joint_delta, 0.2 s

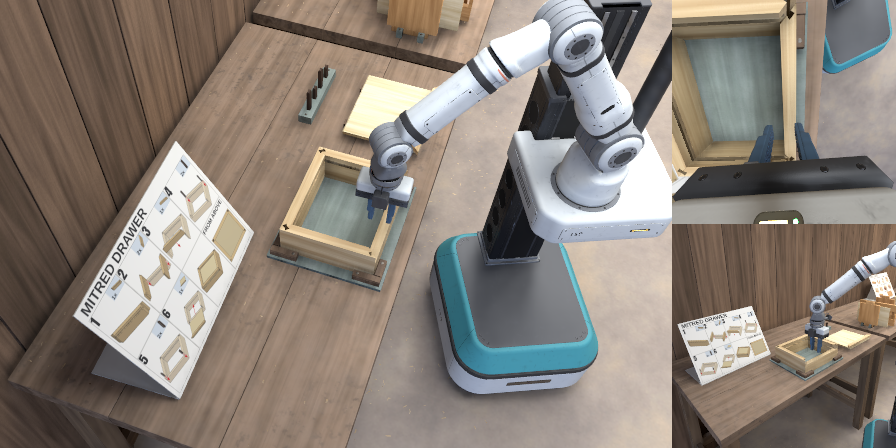R joints 79 27 103 0 49 122, 160 -515 112, 0 -1 -100, 36 93 -1, 30. Torso joints 440. Base. Camera 1034 -729 1303, -58 8 -81, 9 100 3

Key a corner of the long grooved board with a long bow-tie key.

R557502483501515342499 B500500500
